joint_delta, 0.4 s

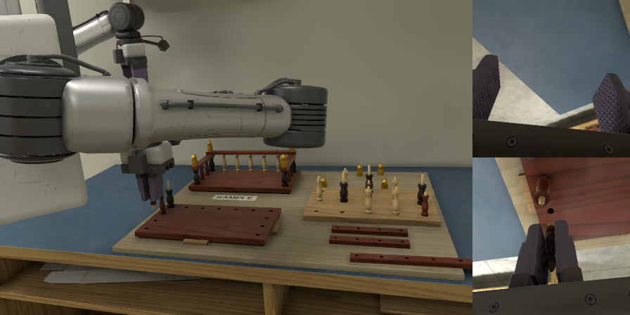R joints 81 3 -95 131 80 -92 83, 233 52 90, 0 0 -100, 71 -71 0, 11. L joints 153 85 -127 129 111 -106 46, 321 404 293, 0 0 -100, 0 -100 0, 94. Torso joints 261. Base. Camera 24 -777 379, 43 86 -26, 88 -46 -8

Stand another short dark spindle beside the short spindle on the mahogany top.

R487499481495477508498489 B500500500
